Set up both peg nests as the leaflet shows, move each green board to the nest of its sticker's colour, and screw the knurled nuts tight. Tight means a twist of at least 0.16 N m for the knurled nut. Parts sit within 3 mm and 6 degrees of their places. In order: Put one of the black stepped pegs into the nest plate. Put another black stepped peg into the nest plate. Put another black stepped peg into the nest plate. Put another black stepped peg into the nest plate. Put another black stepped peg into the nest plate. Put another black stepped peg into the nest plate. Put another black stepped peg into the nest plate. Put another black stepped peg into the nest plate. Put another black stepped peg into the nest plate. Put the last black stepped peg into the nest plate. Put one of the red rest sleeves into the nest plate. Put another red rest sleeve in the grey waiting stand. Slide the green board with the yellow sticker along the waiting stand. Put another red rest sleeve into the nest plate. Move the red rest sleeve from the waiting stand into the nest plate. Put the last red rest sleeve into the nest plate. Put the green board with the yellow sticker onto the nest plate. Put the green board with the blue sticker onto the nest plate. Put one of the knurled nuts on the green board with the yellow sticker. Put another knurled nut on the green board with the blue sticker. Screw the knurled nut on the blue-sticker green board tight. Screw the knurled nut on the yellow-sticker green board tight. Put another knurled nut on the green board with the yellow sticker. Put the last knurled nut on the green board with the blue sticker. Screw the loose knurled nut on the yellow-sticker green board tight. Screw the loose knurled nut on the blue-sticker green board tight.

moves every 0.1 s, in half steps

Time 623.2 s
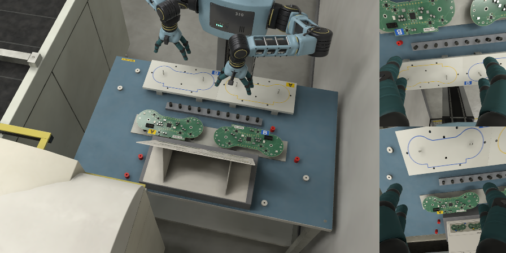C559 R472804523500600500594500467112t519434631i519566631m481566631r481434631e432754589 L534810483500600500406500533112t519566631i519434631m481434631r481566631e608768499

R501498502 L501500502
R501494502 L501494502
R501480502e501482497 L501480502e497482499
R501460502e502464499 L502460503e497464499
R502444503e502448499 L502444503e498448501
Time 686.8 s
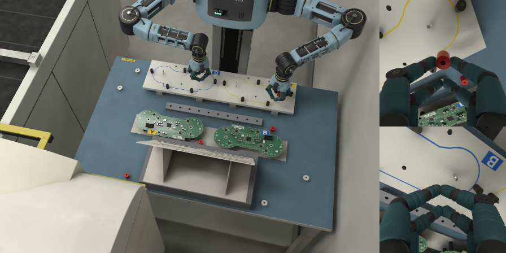C559 R500853530500600501596500529000t518492627i519503625m481505627r481495627e429790552 L585853501500600500573500432015t519516631i519485631m481493628r481508628e651782533

Rt500510495i500484490m500480487r500521487 Li502509496r500499499 B458498500
Rt500504499i500493497m500488494r500512494 Li502509496 B471499500
Rt500497502i500503502m500498499r500502499 Li502509497m500502499r500498499 B486500500
Rt500492503i500510504m500506502r500494502 Li502510497
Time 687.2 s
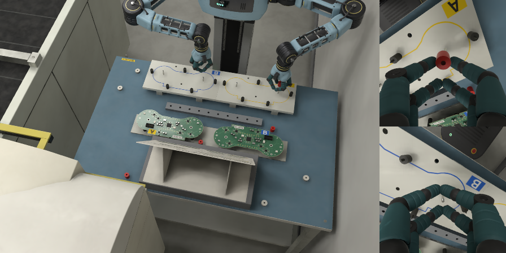C559 R502853540500600501596500529000t518490628i519504626m481506628r481494628e431790565 L587853512500600500573500432015t519516631i519485630m481493628r481507628e653782546

Rt500491503i500512505m500509503r500491503 Li502510497
Rt500497501i500504502m500502501r500498501 Li502510496m500502499
Rt500507497i500490496m500490495r500509495 Li502510496
Rt500516493i500477488m500478488r500522488 Li502510496
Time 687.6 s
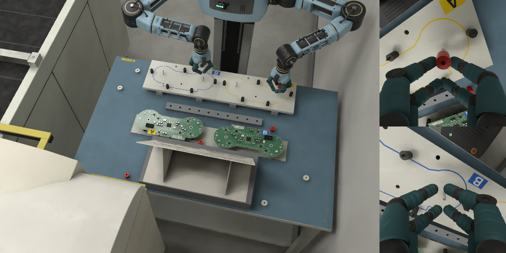C559 R502854539500600502596500529001t518489628i519506627m481506627r481493627e431790565 L587854510500600500573500432015t519516631i519485630m481493628r481507628e653782546

Rt500519491i500474483m500474483r500526483 Li503510496
Rt500511495i500484490m500481488r500519488 Li503510496
Rt500504499i500494497m500490495r500510495 Li503510496
Rt500497502i500503502m500499500r500501500 Li503510496
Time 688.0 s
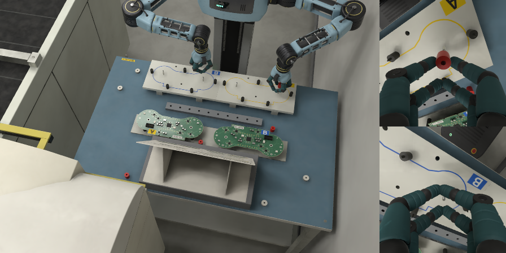C559 R502854539500600502596500529000t518491628i519502626m481505627r481494627e431790565 L587854510500600500573500432015t519516631i519485630m481493628r481507628e653782546

Rt500492503i500510504m500507503r500493503 Li503510496
Li503510496
Rt501498501i500504502m500503501r500497501 Li503510496
Rt501506498i500492497m500492496r500508496 Li503510496
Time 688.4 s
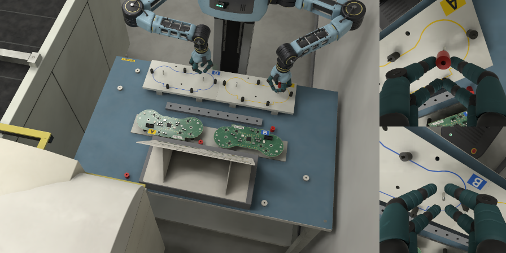C559 R502854539500600502596500529008t518485630i519510629m481510629r481489629e431790565 L587854511500600500573500432015t519516631i519485630m481493628r481507628e653782546

Rt500514494i500482490m500482490r500518490 L498504501i503510496
Rt500515493i500479488m500479488r500521488 L500516500i503510496
Rt500507497i500489494m500487493r500513493 L501526502i503510496
Rt500500501i500499500m500497499r500504499 L503530501i503510496
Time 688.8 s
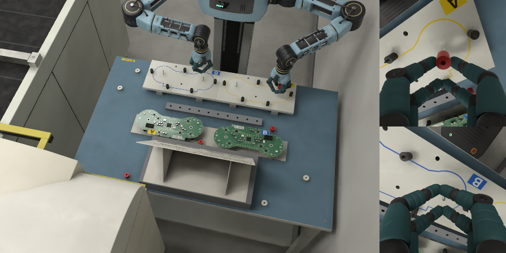C559 R502854539500600502596500529000t519491628i519502626m481505627r481494627e431790565 L587856510500600500573500432015t519516631i519485630m481493628r481507628e653782545

Rt500493503i500509504m500507503r500494503 L501526502i503510496
Rr500494502 L500524500i503510496
Rt500495502i500511504m500510503r500490503 L499518503i503510496
Rt500499501m500507502 Li503510496
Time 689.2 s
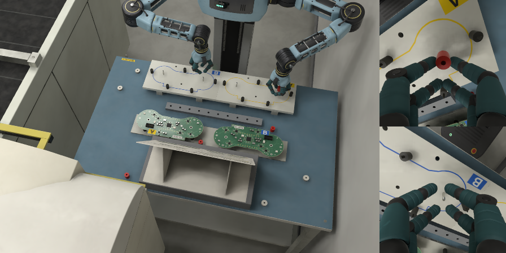C559 R502854539500600502596500529011t519485631i519512630m481513630r481487630e431790565 L587860510500600500573500432015t519516631i519485630m481493628r481507628e652783544

Rm500504502r500496502 L499504503i503510496
Ri500502501m500501501 Li503510496
Li503510496
Rm500499500r500501500 Li503510496
Rt500501500i500499500 Li503510496
Rm500499500 L499506503i503510496
Rm500499500r500501500 L499518503i503510496
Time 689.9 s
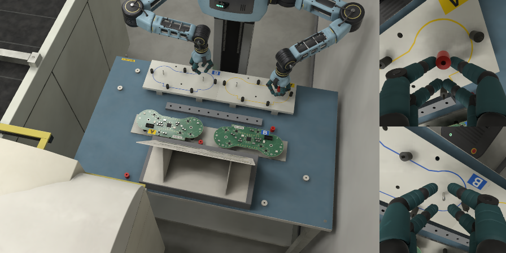C559 R502854539500600502596500529012t519486631i519514631m481515631r481485631e431790565 L588861510500600500573500432015t519516631i519485630m481493628r481507628e652783544

Rm500499500 L499530503i504510496
Rm500499500r500501500 L499538503i504510496
L498534501i504510496
L499522503i504510496
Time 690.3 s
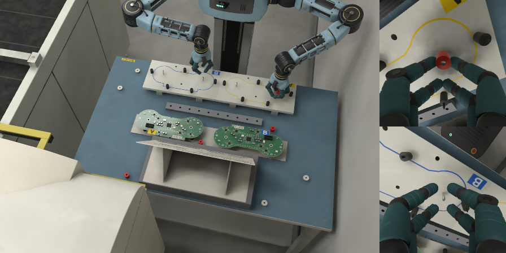C559 R502854539500600502596500529012t519486631i519514631m481514631r481486631e431790565 L588866510500600500573500432015t519516631i519485630m481493628r481507628e651784543

L499510503i504510496
Li504510496
Lt499492497i504512495m500504498r500495498
Lt500490496i504515494m500507497r500493497
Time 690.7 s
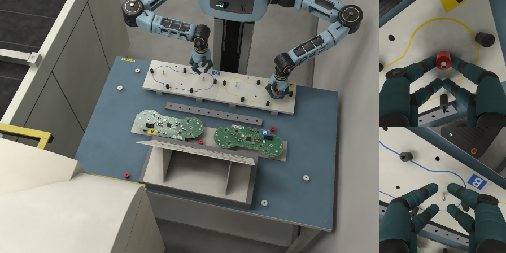C559 R502854539500600502596500529012t519486631i519514631m481514631r481486631e431790565 L587867510500600500573500432014t518516631i519486630m481493628r481506628e651785543

Lt500488496i504517493m500510496r500490496
R491500494500498500500t500489500i500511500m500511500r500489500 Lt500493498i502510497m500505498r500495498
R475498478500492500500t500477500i500523500m500523500r500477500 L499500503t500499500i500501500m500499500r500501500
R456498457500484500500t500468500i500533500m500533500r500467500 Lt500502500i500498500m500497500r500503500
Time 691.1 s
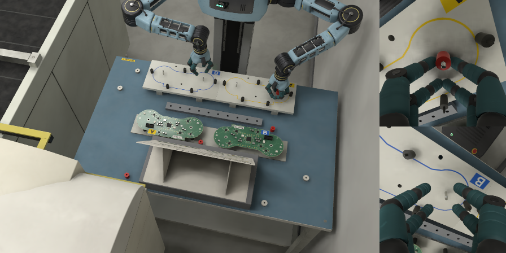C559 R500854537500600502595500531041t519470631i519528631m481528632r481472632e431790565 L588867510500600500573500432015t518516631i519485630m481493628r481507628e651785543

R434498436500476500500t500464500i500538500m500538500r500462500 L498498501t500504500i500496500m500495500r500505500
R420500422499470498500t500471500i500532500m500532500r500468500 Lt500510500i500491500m500488501r500512501
R409498414497468499500i500521499m500522499r500478499 L498494501t500510500i500490500m500486502r500514502
R407498411497468499500t500491499 L499484503t500505500i500494500m500488502r500512502
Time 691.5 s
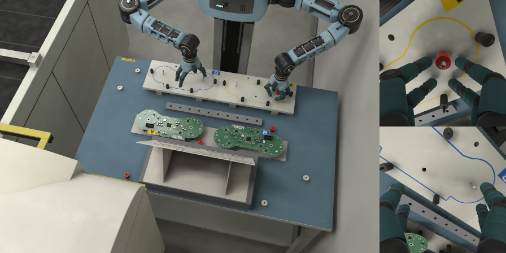C559 R488854525501600502589499546111t519436632i519563632m481564632r481436632e427789569 L587867510500600500573500432034t518526631i519476631m481481629r481519629e651785543

R404498410498466501500i500504499m500504499r500496499 L499466503m500492502r500508502
R406500409498466501500e498492501 L501446502m500495501r500505501
R406500409498466501500 L500430500r500503501
R406498409497466502500 L500430490495498503500
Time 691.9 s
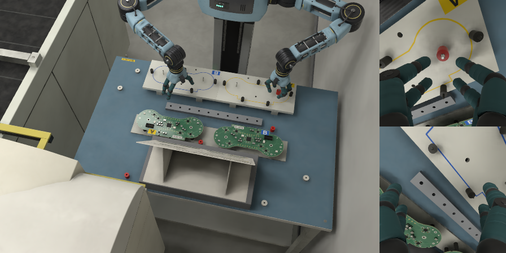C559 R474854511501600502579498561112t519434631i519565631m481566631r481434631e427789570 L587859510500600500573500432035t518526631i519475631m481475631r481525631e653784545

R403498409496466501500 L499442474490496507500
R405498408496466501500 L498462448480490514500
R405498408497466499500 L498482419471486522500
R406498409498466501500 L496496396463484528500e509504513
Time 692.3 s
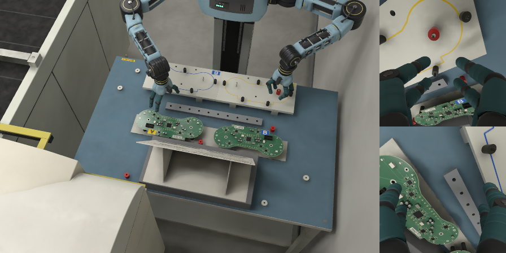C559 R459853496501600501567498575112t519434631i519566631m481566631r481434631e429789567 L587853501492599489577499436035t518526631i519475631m481475631r481525631e654783547

R406498409497468502500 L498502380457482532500e507504510
R412498415497470502500 L499504379455482533500e503506505
R423498427497472502500 L498502392458482531500e501506502
R443498445497478502500 L500502420468486524500
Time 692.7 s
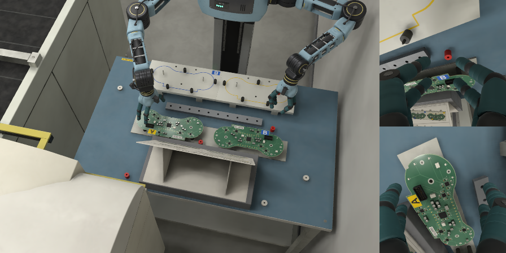C559 R445853483501600501553498585112t519434631i519566631m481566631r481434631e437790560 L586854482478592467583500444035t518526631i519475631m481475631r481525631e655784548

R463498467 L500500454
R483500485 L501500480488496508500
hold
hold
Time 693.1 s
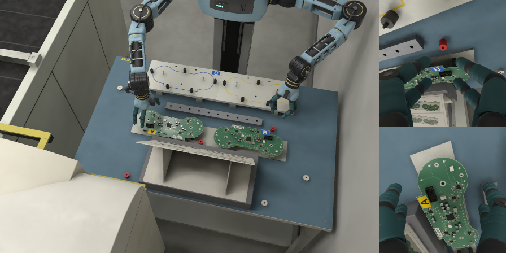C559 R442853480500600500550499587112t519434631i519566631m481566631r481434631e441790556 L586854478475588461584500446035t518526631i519475631m481475631r481525631e655784549

hold
hold
hold
R501516504 L493516493
R499534506 L487536485
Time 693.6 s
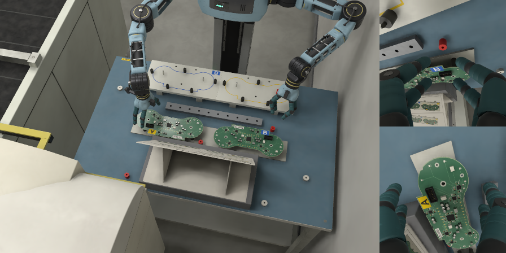C559 R442854480500600500550500587112t519434631i519566631m481566631r481434631e441790556 L586855477475588460584500446035t518526631i519475631m481475631r481525631e655784548

R499552506 L481564472
R498560504 L475584464
R498560504 L475586464
R498556504 L476578468
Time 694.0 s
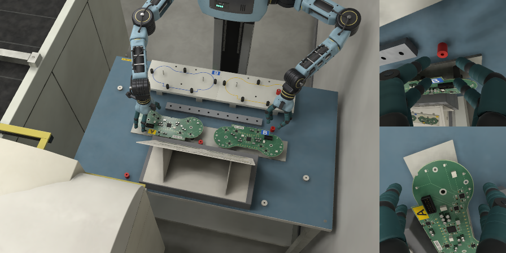C559 R442864480500600500550500587112t519434631i519566631m481566631r481434631e442794556 L582867471475588461584500446035t518526631i519475631m481475631r481525631e649786540

R499550506 L481562476e458510453
R501544504 L485550481e466508465
R501530504 L491532487
hold
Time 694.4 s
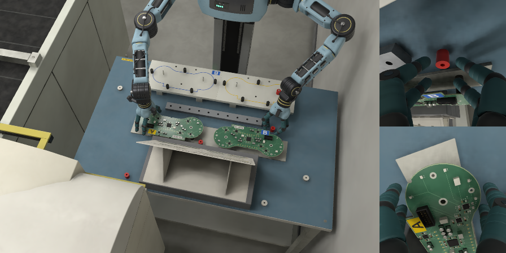C559 R442870480500600500550500587112t519434631i519566631m481566631r481434631e444798555 L580875468474588461584500446035t518526631i519475631m481475631r481525631e644788535

hold
L499500503
hold
hold
Rt500506500i500494500m500494500r500506500 L499500503t500495500i500505500m500505500r500494500
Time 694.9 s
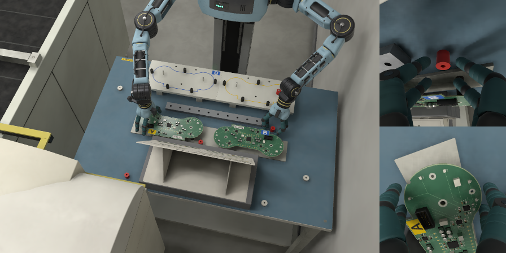C559 R442871480500600500550500587112t519434631i519566631m481566631r481434631e444799555 L579875468474588461584500446035t518526631i519475631m481475631r481525631e643788534

R499500503t500512500i500488500m500488500r500512500 Lt500489500i500511500m500511500r500489500
Rt500511500m500489500r500511500 L502500503t500489500
R499498503t500505501i500491502m500491502r500509502 L502498503t500495499i500508498m500509498r500491498
Rt500513504i500476504m500476504r500523504 Lt500501500i500499500m500503500r500497500
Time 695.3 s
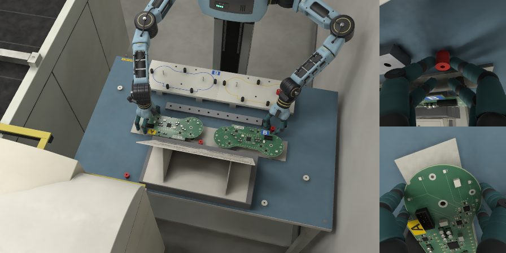C559 R442871480500600500550500587098t519443631i519557631m481558631r481443631e444799555 L580875468474588461584500446017t518516631i519483631m481485630r481515631e643788534

R501498504t500524503i500460501m500460501r500539501 L499498503t500492497i500512496m500510496r500489496
Rt500527502i500459500m500458500r500541500 Lt500483493i500524489m500521489r500478489
Rr500541499 Lt500476489i500534481m500530482r500470481
Lt500479489i500532481m500522486r500478485
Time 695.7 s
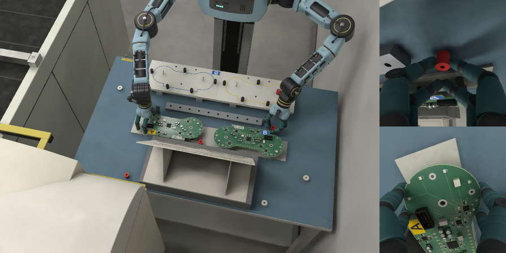C559 R442871480500600500550500587095t519444632i519555632m481556632r481444632e444799555 L580875468474588460584500446014t518515630i519485630m481494627r481505627e643788534

R499498503i500459499 L499498503t500480491i500531483m500520488r500480487
R496490505 L503486508t500481491i500529484m500518489r500481488
R490482507 L509468516t501482492i500529485m500518490r500482489
R475482510 L515442529i500528485m500517490
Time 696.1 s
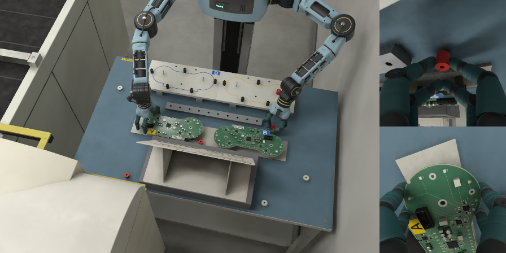C559 R441870480500600500550500587095t520444632i519555632m481556632r481444632e444798555 L580874469475588460584500446013t518514630i519485630m481495627r481505627e644788535

R460486513e492490503 L522418539t500483493r500483490
R450492515 L525404546i500528486m500517491
R444494517 L523402547i500527486m500516491r500484491
R443498515 L508414550500504500500t500484493
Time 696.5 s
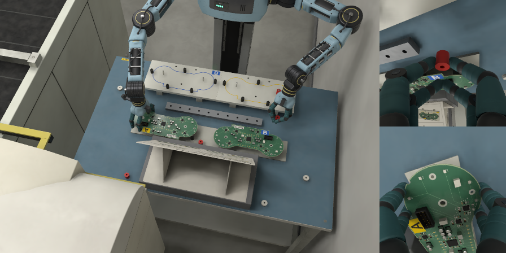C559 R435869482500600500550500587095t520444632i519555632m481556632r481444632e442797557 L584861475475588460584500446013t518514630i519485630m481494627r481505627e652785544

R447500515 L486432551502506499500i500526487m500515492
R462508512 L456456557502510499500
R477514509 L429476559502514499500r500485491
L404488566500518500500t500485494r500485492
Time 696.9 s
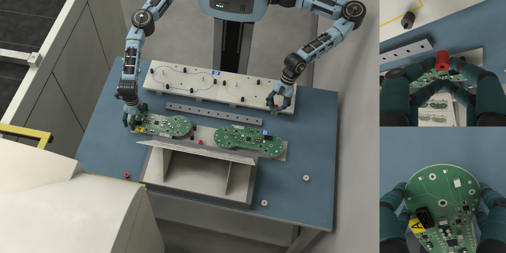C559 R428870483500600500550500587095t520444632i519555632m481556632r481444632e441798557 L579852483473588461582499442013t518514630i519485630m481494627r481505627e654784547

L390496573501520502500i500525487m500514492e461484447
R498502504 L381498577501522502500
L377498579501522502500i500525488r500486492
L377500579500522500500
